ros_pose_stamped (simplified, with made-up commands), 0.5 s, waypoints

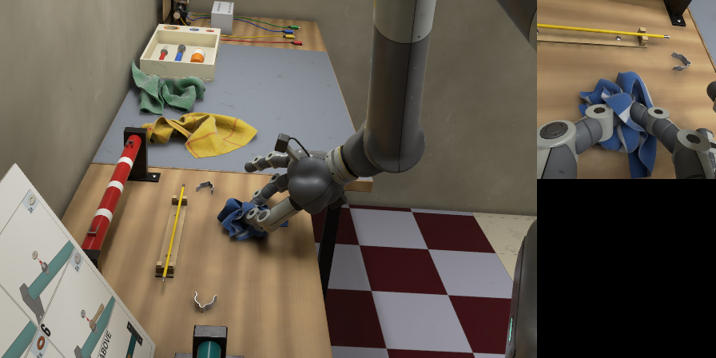R 568 -256 35, 75 4 -67, 24 -95 21, 1, tips 0 -14 176, 30 94 176, 0 11 178, -30 94 177. Base. Camera 235 560 586, 31 -82 -48, -91 -40 9
pose: {position: {x: 0.5682, y: -0.2562, z: 0.0354}, orientation: {x: 0.899, y: 0.156, z: 0.406, w: 0.048}}
gripper: {position: 0.0014}
thumb: {thumb_x: 0.0000, thumb_y: -0.0137, thumb_z: 0.1757}
index: {index_x: 0.0303, index_y: 0.0941, index_z: 0.1764}
middle: {middle_x: 0.0000, middle_y: 0.0110, middle_z: 0.1777}
ring: {ring_x: -0.0303, ring_y: 0.0944, ring_z: 0.1766}
base: {forward: 0.0000, left: 0.0000, turn_left: 0.000}

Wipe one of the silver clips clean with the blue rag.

pose: {position: {x: 0.5673, y: -0.2516, z: 0.0587}, orientation: {x: 0.899, y: 0.156, z: 0.406, w: 0.048}}
gripper: {position: 0.0000}
thumb: {thumb_x: 0.0000, thumb_y: -0.0076, thumb_z: 0.1730}
index: {index_x: 0.0303, index_y: 0.0950, index_z: 0.1765}
middle: {middle_x: 0.0000, middle_y: 0.0011, middle_z: 0.1737}
base: {forward: -0.0001, left: 0.0000, turn_left: 0.000}
